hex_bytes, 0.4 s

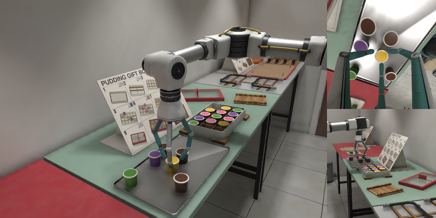R 11 433 663, 0 100 0, 78 0 -63, 52, tips 0 -32 199, 28 16 199, -28 16 200. Base. Camera 482, -1 37 93, 100 4 0

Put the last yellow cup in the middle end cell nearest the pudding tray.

8057FC802800800800C1780085480D7CB7D780083A7DE800800800800
